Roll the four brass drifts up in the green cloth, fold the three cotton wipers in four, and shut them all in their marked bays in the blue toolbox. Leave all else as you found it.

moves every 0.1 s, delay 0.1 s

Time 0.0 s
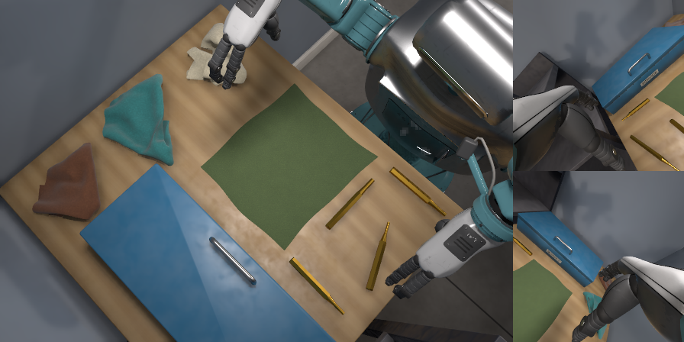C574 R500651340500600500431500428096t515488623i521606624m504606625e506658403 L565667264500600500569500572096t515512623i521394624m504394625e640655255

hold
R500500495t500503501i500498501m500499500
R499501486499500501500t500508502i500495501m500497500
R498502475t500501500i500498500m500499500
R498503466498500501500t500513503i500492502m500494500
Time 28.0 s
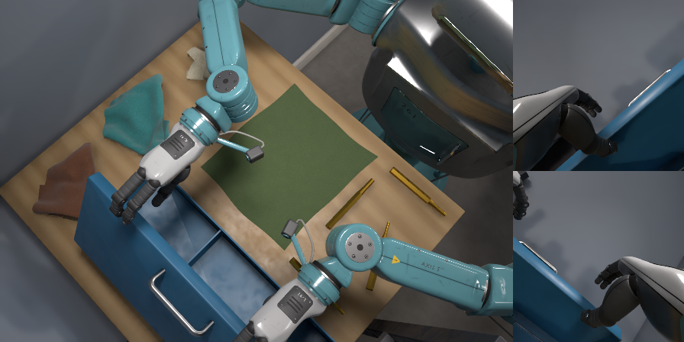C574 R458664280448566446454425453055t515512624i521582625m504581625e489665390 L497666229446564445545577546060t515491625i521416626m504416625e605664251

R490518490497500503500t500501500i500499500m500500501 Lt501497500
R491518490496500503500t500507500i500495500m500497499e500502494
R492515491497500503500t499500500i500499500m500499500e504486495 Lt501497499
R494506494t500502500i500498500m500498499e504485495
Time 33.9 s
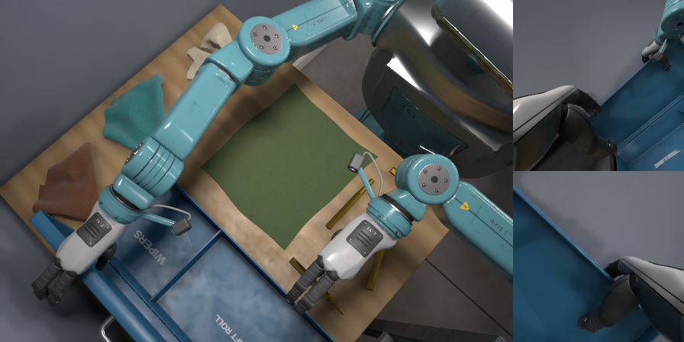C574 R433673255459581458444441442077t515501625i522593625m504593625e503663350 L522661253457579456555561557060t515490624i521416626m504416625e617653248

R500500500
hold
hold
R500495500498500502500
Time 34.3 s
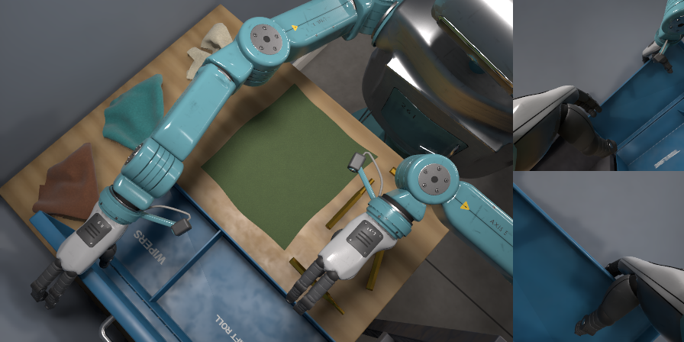C574 R433674255459581458444441442087t515496624i522598625m504598625e503663350 L522661253457579456555561557060t515490624i521416626m504416625e617653248

R501489501495500504500
R501481502493500507500
R503477503491500509500
R508476507492500507500
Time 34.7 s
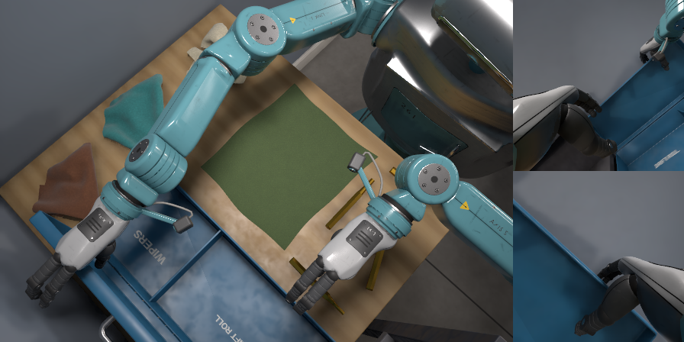C574 R434666255452572451450431448087t515496625i522598625m504598625e501660356 L522661253457579456555561556060t515490624i521416626m504416625e617653248

R513478511495500504500
R518481515497500502500e494484528
R521486518
R523489519
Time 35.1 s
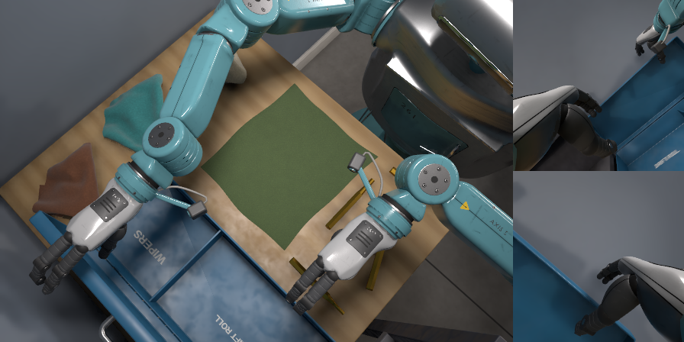C574 R441658261449567447453426452087t515496625i522598625m504598625e498654367 L522661253457579456555561556060t515490624i521416626m504416625e617653248

R523491518t500502500i500499500m500499500
R524491516502500499500t500504501i499496501m500498500
R525491515503500497500t500501500i500498500
R524492513504500496500t500503500i500497500
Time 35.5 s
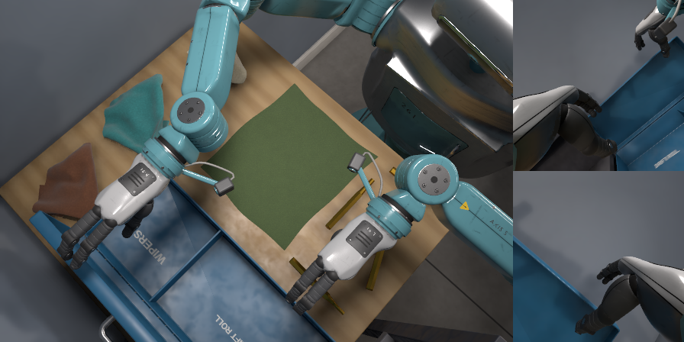C574 R451654268450569448452428451082t515498625i521595626m504596625e497649377 L522661253457579456555561557060t515490624i521416626m504416625e617653248

R521494510504500496500t500511501i500493501m500496500
R516497507504500497500t500500499i499500500m500499500
R511498505503500497500t500508501i500494501m500496500
R506499503t500495499i500503499m500501500
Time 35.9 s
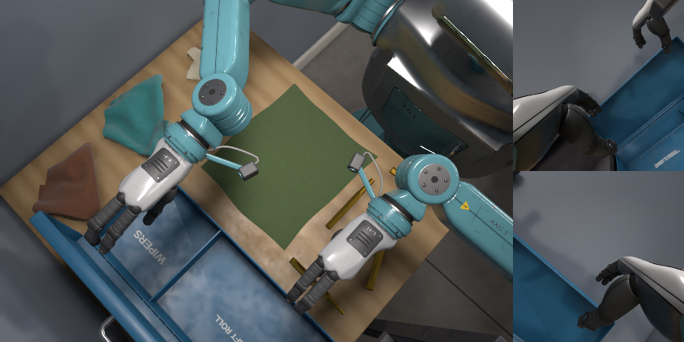C574 R458652272453574452448433447075t515502625i521592626m504594625e498646380 L522661253457579456555561557060t515490624i521416626m504416625e617653248

hold
hold
hold
Ri500501500
L500500498 B499499500
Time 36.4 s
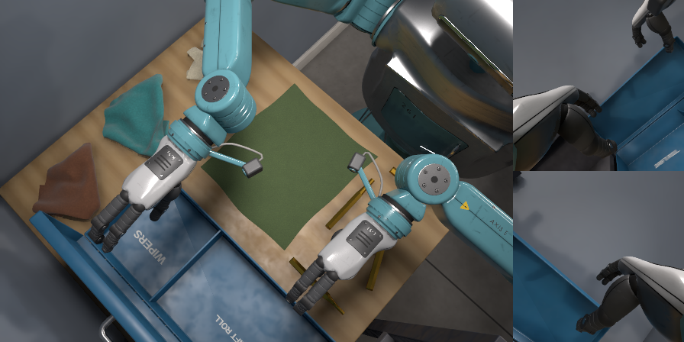C574 R459652272453574452448433447080t515499624i521594625m504595625e498646380 L522661253457579456555561557060t515490624i521416626m504416625e617653248

L499500496 B497498500
R500500500 L499500495 B495497500
L499500494 B494496500
L499500491e503499499 B493495500
